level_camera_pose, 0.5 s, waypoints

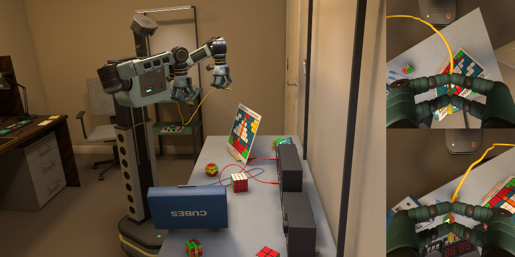R -70 360 1408, 0 100 -1, 63 0 77, 0, tips 19 -5 109, 19 7 109, -19 7 109, -19 -7 109. L 121 361 1641, 0 100 0, 63 0 77, 0, tips 19 5 109, 19 -7 109, -19 -8 108, -19 6 108. Base. Camera 701, -2 32 95, 100 8 0
R483590602500600499563500577000t500500500i500500500m500500500r500500500 L530590660500600500563500577000t500500500i500500500m500500500r500500500 B500500500

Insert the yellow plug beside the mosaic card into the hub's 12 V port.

R483590602500600500563500577000t500509493i500486489m500486488r500514488 Lt500491492i500514489m500512490r500488490 B578383561
